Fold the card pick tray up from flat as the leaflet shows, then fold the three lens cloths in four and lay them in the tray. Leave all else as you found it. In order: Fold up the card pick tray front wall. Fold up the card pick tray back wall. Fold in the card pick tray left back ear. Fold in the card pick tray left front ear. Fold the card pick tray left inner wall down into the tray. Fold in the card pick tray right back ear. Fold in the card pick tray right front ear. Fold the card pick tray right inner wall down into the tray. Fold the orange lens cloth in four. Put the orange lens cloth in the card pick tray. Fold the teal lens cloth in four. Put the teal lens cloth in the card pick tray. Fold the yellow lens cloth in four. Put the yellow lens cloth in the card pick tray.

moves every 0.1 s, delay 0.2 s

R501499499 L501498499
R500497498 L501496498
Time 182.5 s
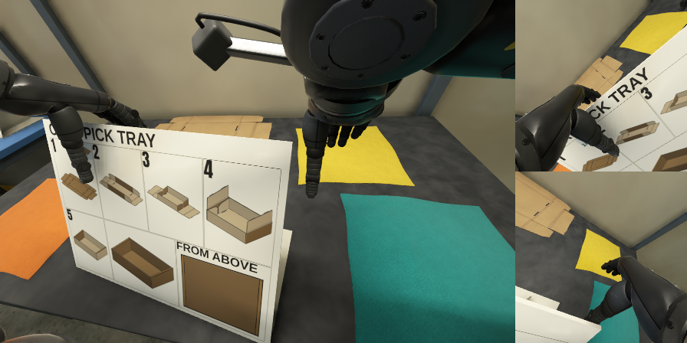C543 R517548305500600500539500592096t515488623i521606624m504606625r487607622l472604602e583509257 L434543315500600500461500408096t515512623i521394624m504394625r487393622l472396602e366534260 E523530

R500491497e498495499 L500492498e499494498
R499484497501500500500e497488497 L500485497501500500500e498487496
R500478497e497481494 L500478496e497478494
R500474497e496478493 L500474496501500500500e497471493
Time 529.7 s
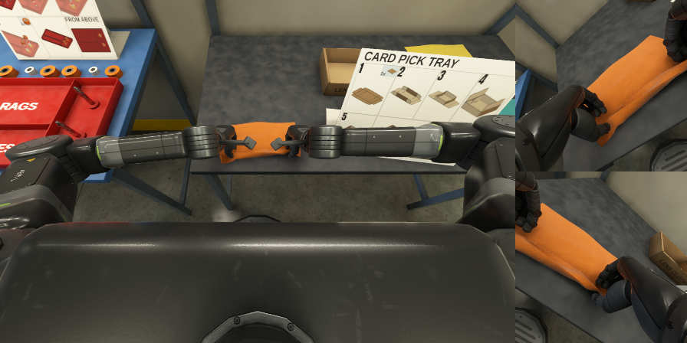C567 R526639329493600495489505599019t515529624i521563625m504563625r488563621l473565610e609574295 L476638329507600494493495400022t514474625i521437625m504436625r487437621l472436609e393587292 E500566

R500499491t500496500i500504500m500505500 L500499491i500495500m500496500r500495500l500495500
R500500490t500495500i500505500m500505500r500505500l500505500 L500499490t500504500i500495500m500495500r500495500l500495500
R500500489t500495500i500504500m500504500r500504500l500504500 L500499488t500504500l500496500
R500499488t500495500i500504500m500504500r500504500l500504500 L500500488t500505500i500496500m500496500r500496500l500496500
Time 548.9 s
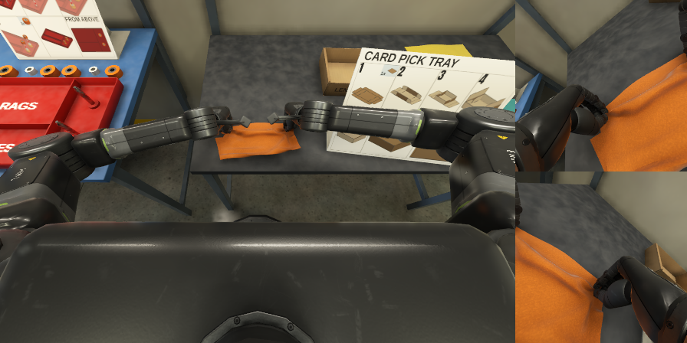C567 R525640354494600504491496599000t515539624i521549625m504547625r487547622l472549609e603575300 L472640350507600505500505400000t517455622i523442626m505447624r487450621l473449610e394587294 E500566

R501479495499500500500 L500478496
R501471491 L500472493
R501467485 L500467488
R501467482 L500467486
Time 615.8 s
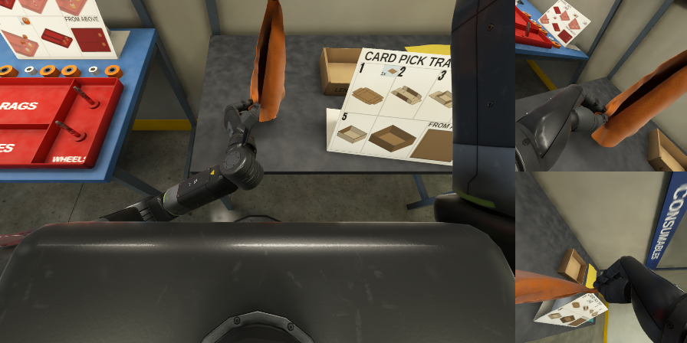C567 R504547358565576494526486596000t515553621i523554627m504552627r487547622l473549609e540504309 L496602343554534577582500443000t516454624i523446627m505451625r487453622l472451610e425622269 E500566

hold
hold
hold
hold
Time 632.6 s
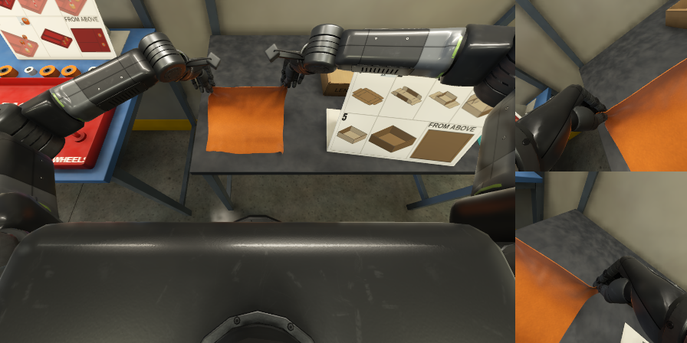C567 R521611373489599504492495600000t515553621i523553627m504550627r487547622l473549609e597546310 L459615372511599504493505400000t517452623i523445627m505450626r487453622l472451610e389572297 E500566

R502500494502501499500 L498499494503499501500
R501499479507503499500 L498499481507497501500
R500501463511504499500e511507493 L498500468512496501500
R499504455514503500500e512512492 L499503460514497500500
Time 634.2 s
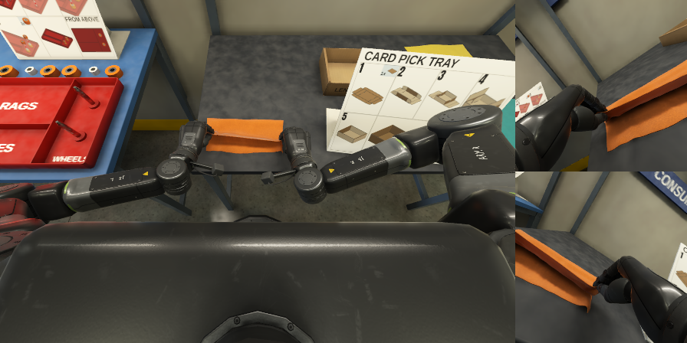C567 R520633334487582556497443582000t515553621i523553627m504550626r487547622l473549609e598577303 L458633340512582556497557418000t517452623i523445627m505450626r487453622l472451610e378590267 E500566

L500501500500500500500
hold
R501501500
R500506495 L499506497
R499512491499499499500e499513494 L499512494500500499500
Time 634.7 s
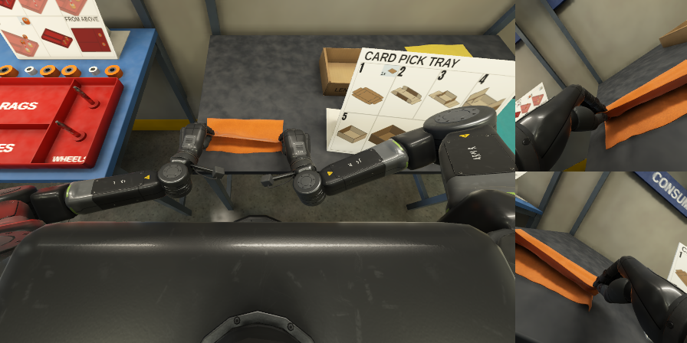C567 R520633334488581557497442582000t515553621i523553627m504550626r487547622l473549609e597578303 L458633340512581557497558418000t517452623i523445627m505450626r487453622l472451610e378591266 E500566

R499514490e500517490 L500515493
R500510492e502515490 L500511494
R501503494t504520487i496478490m501491494r500503500l499503500e502508493 L500503495t503472484i496522490m500509494r500497500l500498500
R501497496t502505497i497488495m501496496r500504500l500503500 L500497495t500489495i497513495m500504497r500496500l500497500
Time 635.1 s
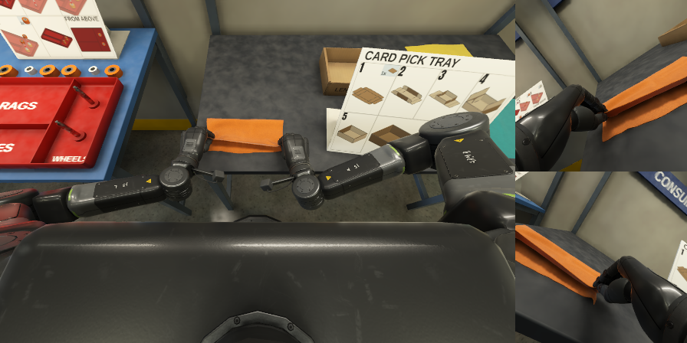C567 R519637332488582556496443582000t515553621i523553627m504550626r487547622l473549609e597582301 L458636338512581557498558418000t517452623i523445627m505450626r487453622l472451610e379592265 E500566

R501493495t500486503i498501498m500506498r500508500l500508500 L500493495t498509500i499498499m499494499r500489501l500492500
R501494494t500477504i498510499m501514500r500511500l499513500 L500494494t498518501i498492498m500486500r500487500l499486500
R501496495t501470504i498514498m501516499r500516501l498515500 L500495496t498525500i498485498m500481499r500483501l500487500
Rt501471502i498514498m501516499r500511500l500510500 Li498489498r500490499l500493500
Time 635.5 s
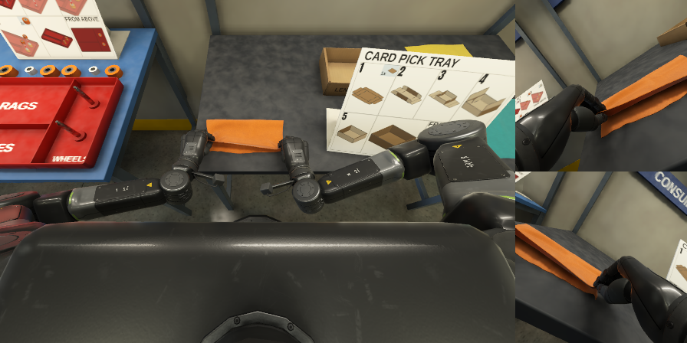C567 R519637330488582556496443582000t514552620i523555627m504552625r487551622l473553609e598584299 L458637336512581557498558418000t516453623i522444627m504449625r487449622l472447609e378592264 E500566

Rt500491501i500506500m500506500r500507500l501506500 L501499499t500507500i500495500m500495500l501494500
Rt500502500i500500501m500500501 Lt500499501i500501501m500501501r500499499
hold
Rt500504500 Li500502500m500502500
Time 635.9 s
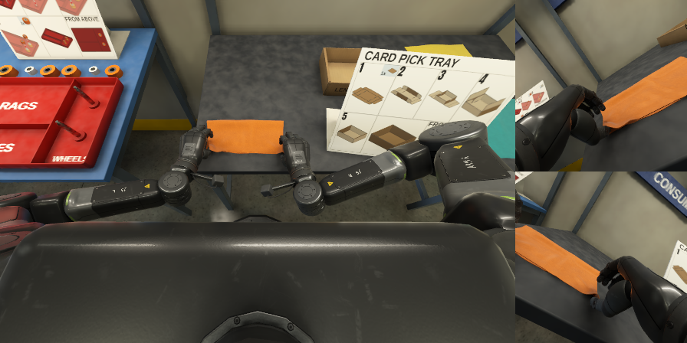C567 R519636329488582556496443582034t515521624i520570624m505570624r487565622l472567609e598584299 L457636335512581557498558418030t514476623i520431625m504431625r487434622l472435610e378592264 E500566

Rt500502500i500499500
R499499501
L501500501
hold
hold
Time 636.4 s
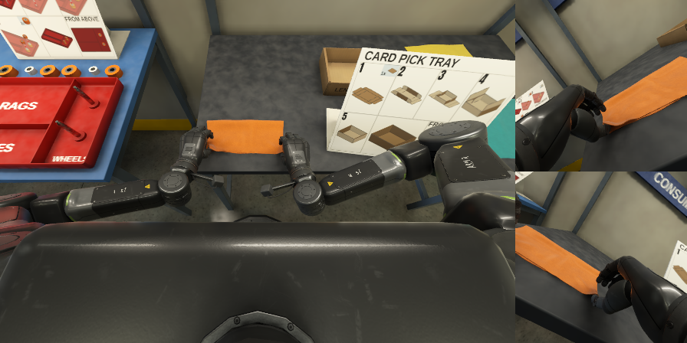C567 R519636329488582556496443582025t515527624i521567626m505567626r487566622l473569609e598584299 L458636335512581557498558418024t515473625i521434625m504434625r487433621l472432610e378592263 E500566

hold
R500496487t500499500i500501500m499501500r500501500l500501500 L500495487499501501500t500501500i500499500m500499500r500499500l500499500e496495498
R500491475501501501500t500497500i500502500m499502500r500503500l500503500e504516486 L500489475t500502500i500497500m500497500r500497500l500497500e493493493
R500480470e509520478 L500478471e491490491
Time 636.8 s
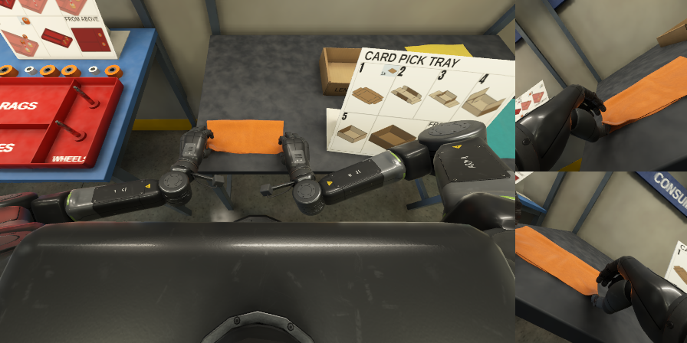C567 R519636329488582556496443582025t515527624i521567626m505567626r487566622l473569609e598584299 L458636335512581557498558418024t515473625i521434625m504434625r487433621l472432610e378592264 E500566

R503469477500500500500i500502500m500502500e512511482 L501470477499501500500t500502500e491489494
R508458491494496500500t500494500i500506500m500506500r500506500l500506500e523482493 L505469491496505501500t501507500i500493500m500494500r500494500l500493500e491483502
R511463501491494500500t500495500e527467498 L507475503494509502500t501508500i500492500m500493500r500493500l500492500e491480509
R508477505493495501500 L506484508495508502500i500494500e494484508
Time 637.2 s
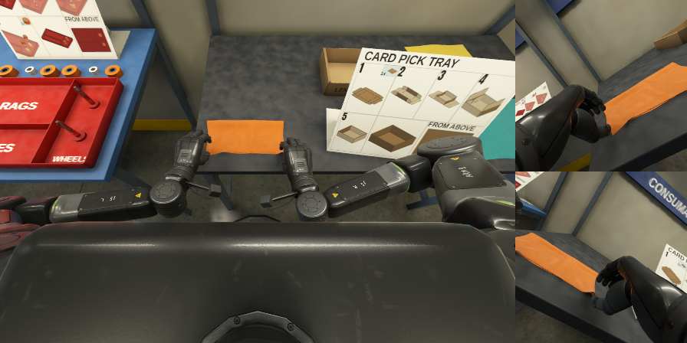C567 R519629320488581557497443582029t515524625i521569626m504569626r487569622l473571609e600589294 L458629326512582556496557418029t514475625i521431625m504431625r487431621l472429610e375588261 E500566

L503494504
hold
R500499500
hold
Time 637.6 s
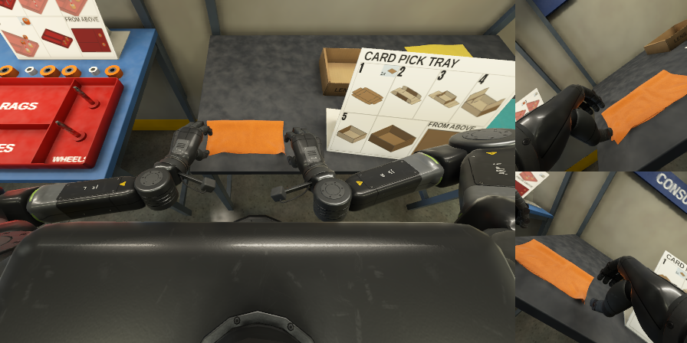C567 R521620319484586548492450586039t515520624i521574626m504574626r487575622l473577609e608580293 L460623327515585550488552415043t515483625i521424625m504424625r487424622l472421610e372583263 E500566

R500495511497499500500t500498500i500502500m500502500r500502500l500502500 L503499503498503501500t500503500i500497500m500497500r500497500l500497500
R500488530493498500500 L507498507496509503500
R500481547489496500500t500498500e511459509 L510496511494514504500r500497500
R499478552487495500500e510454510 L511496512493515504500
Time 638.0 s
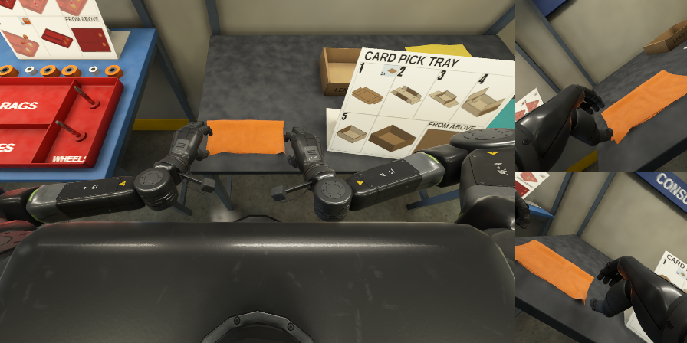C567 R521619320484586548492451587040t515519624i521575626m504575626r487575622l473577609e608580293 L460623327516586549487551415045t515483625i521423625m504423625r487423621l472420610e373583264 E500566

R501470545488495501500e511454506 L511495511492516504500
R505459531492493502500e514457496 L512495510492516504500
R508451518495492502500 L511495510493516504500
R510448513496491502500 L512495510493515504500
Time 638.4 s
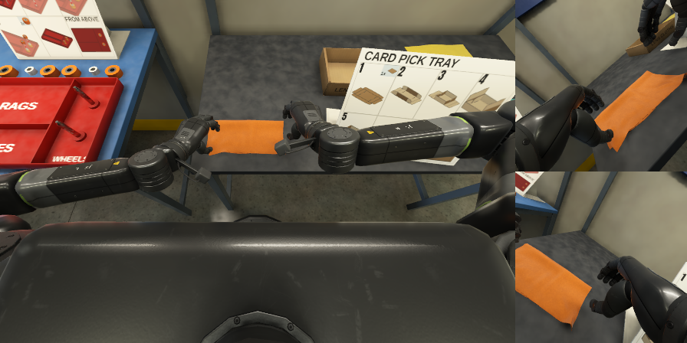C567 R521612337482593533487464592044t515518624i521576626m504576626r487577622l473579609e612564296 L464622330519591538468542415049t515486625i521421625m504421625r487420621l472418610e372577268 E500566

R510449512496492502500 L512495510493515504500
R510449513496492502500 L513496510493516504500
R509449513496491501500e509468487 L512496511493516504500
R508449514496491501500 L512496511492516504500
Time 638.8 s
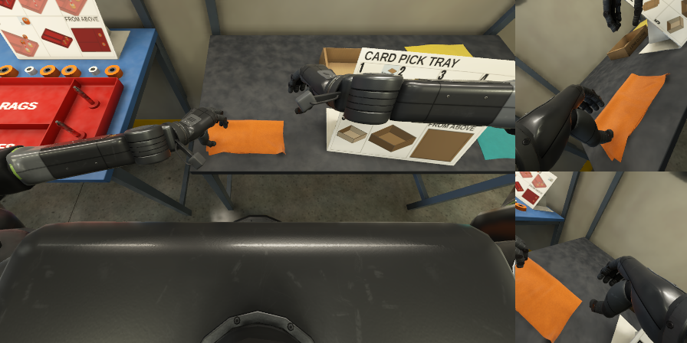C567 R524593344476594525477470593044t515517624i521576626m504576626r487577622l473579609e618549291 L468620334520595525449532420049t515486625i521421625m504421625r487420621l472418610e372571276 E500566

R514451509497491502500 L512497510494516504500
R524455502498491503500 L512501508496516505500
R534458496499491503500 L512505506498516505500
R538460493499491503500 L512506505499517505500e514485522
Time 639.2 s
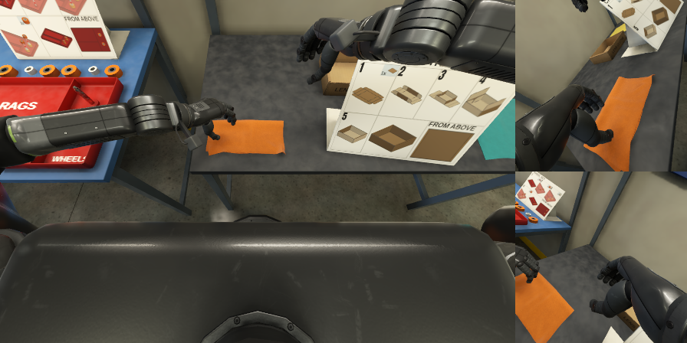C567 R528574348473595517467474591044t515517624i521576626m504576626r487577622l473579609e622538286 L473619337519598512431522431050t515486625i521421625m504421625r487420621l472418610e376564285 E500566

R538460492499491502500 L513506506500517504500e516484523
R537461492498490502500 L512506507500517504500
R529469494499492502500 L512507507499517504500
R515482497499495501500 L511507507499517505500
